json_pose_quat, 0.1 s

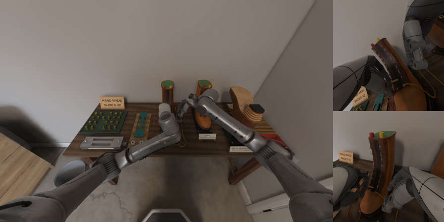R 663 -76 120, -19 57 -80, 98 10 -17, 5, tips 17 35 122, 18 66 124, 7 47 80, -11 43 71. L 665 10 118, 48 12 -87, -86 -11 -49, 0, tips 18 -42 123, 19 -57 124, 7 -47 70, -11 -45 62. Base. Head 0 42. Camera 139 -1 618, 74 0 -67, 0 -100 0
{"right": {"position": [0.663, -0.076, 0.120], "rotation": [0.282, -0.655, -0.685, -0.147], "gripper": 0.005, "thumb": [0.017, 0.035, 0.122], "index": [0.018, 0.066, 0.124], "middle": [0.007, 0.047, 0.080], "ring": [-0.011, 0.043, 0.071]}, "left": {"position": [0.665, 0.010, 0.118], "rotation": [0.210, -0.730, 0.634, -0.146], "gripper": 0.000, "thumb": [0.018, -0.042, 0.123], "index": [0.019, -0.057, 0.124], "middle": [0.007, -0.047, 0.070], "ring": [-0.011, -0.045, 0.062]}, "base": [0.000, 0.000, 0.000], "head": [0.000, 0.732]}

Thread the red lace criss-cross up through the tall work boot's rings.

{"right": {"position": [0.663, -0.075, 0.119], "rotation": [0.276, -0.654, -0.688, -0.152], "index": [0.018, 0.066, 0.123], "middle": [0.007, 0.046, 0.079]}, "left": {"position": [0.670, 0.005, 0.111], "rotation": [0.194, -0.739, 0.629, -0.147], "thumb": [0.019, -0.048, 0.120], "index": [0.021, -0.051, 0.121], "ring": [-0.011, -0.046, 0.062]}}
